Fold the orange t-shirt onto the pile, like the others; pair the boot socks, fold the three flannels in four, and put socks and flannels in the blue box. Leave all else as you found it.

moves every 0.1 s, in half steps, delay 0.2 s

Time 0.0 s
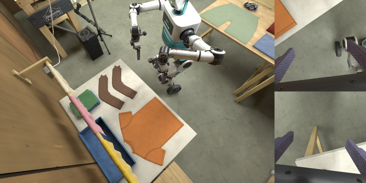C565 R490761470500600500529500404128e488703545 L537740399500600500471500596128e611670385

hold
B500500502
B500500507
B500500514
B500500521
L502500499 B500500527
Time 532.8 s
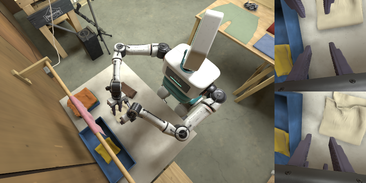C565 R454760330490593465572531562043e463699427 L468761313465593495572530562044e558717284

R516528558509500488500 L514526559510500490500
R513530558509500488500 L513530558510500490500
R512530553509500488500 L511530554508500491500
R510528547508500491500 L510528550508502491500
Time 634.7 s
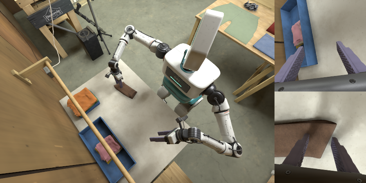C565 R450785401504599485437514577054e480704477 L521738281430571505564560547079e632727262

R502508496
R504508495500500500489
R505508494
R507508492499500498483
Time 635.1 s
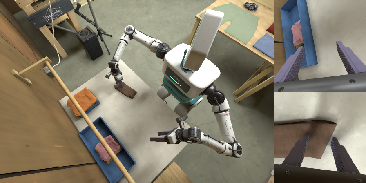C565 R450786400503599485437513577054e480704477 L521738281430571505564560547079e632727262

R508506491
R508506491498498497476
R508506491
R503506498500500500491
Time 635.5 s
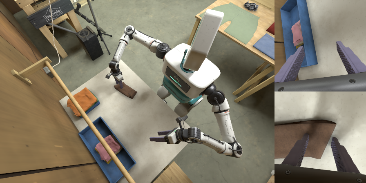C565 R451786400502599486437512577055e479704476 L521738281430571505564560547079e632727262

R503506498
R503508498500500500494
R503508498
R503508498500502500492
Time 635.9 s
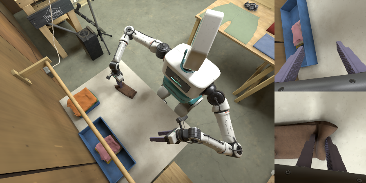C565 R452786398503599485437514576024e479704476 L521738281430571505564560547079e632727262

R505508496
R505510496502500499494
R505508496
R505508496500500500494
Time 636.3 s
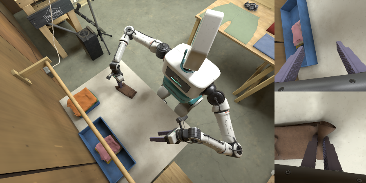C565 R453786397503599484438514577014e479704476 L521738281430571505564560547079e632727262

R505508496500500500494
R506508498502500499495
R506508498502500499495
R504508499500500500495
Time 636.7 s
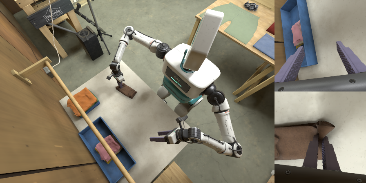C565 R453786396503599484437514577010e478704475 L521738281430571505564560547079e632727262

hold
hold
hold
hold
